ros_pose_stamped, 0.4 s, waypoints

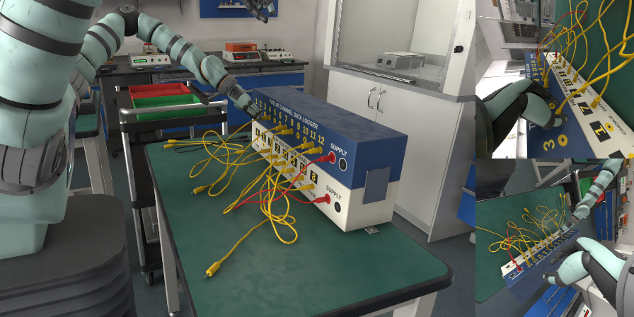R 504 -98 452, 45 -38 -80, 0 90 -43, 9, tips 13 24 104, 13 54 105, 5 37 63. L 615 204 157, 67 4 -75, -11 99 -5, 11, tips 13 -23 105, 13 -56 105, 5 -36 62. Base. Camera 218 -733 458, 31 87 -39, 94 -34 -1
right_pose: {position: {x: 0.5036, y: -0.0978, z: 0.4519}, orientation: {x: -0.052, y: 0.948, z: -0.215, w: 0.228}}
right_gripper: {position: 0.0086}
right_thumb: {thumb_x: 0.0128, thumb_y: 0.0242, thumb_z: 0.1042}
right_index: {index_x: 0.0132, index_y: 0.0542, index_z: 0.1053}
right_middle: {middle_x: 0.0050, middle_y: 0.0366, middle_z: 0.0627}
left_pose: {position: {x: 0.6155, y: 0.2039, z: 0.1572}, orientation: {x: -0.062, y: 0.932, z: -0.005, w: 0.357}}
left_gripper: {position: 0.0110}
left_thumb: {thumb_x: 0.0130, thumb_y: -0.0226, thumb_z: 0.1047}
left_index: {index_x: 0.0132, index_y: -0.0559, index_z: 0.1054}
left_middle: {middle_x: 0.0049, middle_y: -0.0365, middle_z: 0.0619}
base: {forward: 0.0000, left: 0.0000, turn_left: 0.000}

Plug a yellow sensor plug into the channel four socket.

right_pose: {position: {x: 0.5036, y: -0.0981, z: 0.4519}, orientation: {x: -0.052, y: 0.948, z: -0.215, w: 0.228}}
right_gripper: {position: 0.0088}
right_thumb: {thumb_x: 0.0132, thumb_y: 0.0242, thumb_z: 0.1042}
right_index: {index_x: 0.0124, index_y: 0.0552, index_z: 0.1054}
right_middle: {middle_x: 0.0049, middle_y: 0.0366, middle_z: 0.0628}
left_pose: {position: {x: 0.6154, y: 0.2038, z: 0.1571}, orientation: {x: -0.062, y: 0.932, z: -0.005, w: 0.356}}
left_gripper: {position: 0.0031}
left_thumb: {thumb_x: 0.0130, thumb_y: -0.0286, thumb_z: 0.1047}
left_index: {index_x: 0.0133, index_y: -0.0515, index_z: 0.1051}
left_middle: {middle_x: 0.0047, middle_y: -0.0366, middle_z: 0.0621}
base: {forward: 0.0000, left: 0.0001, turn_left: 0.000}
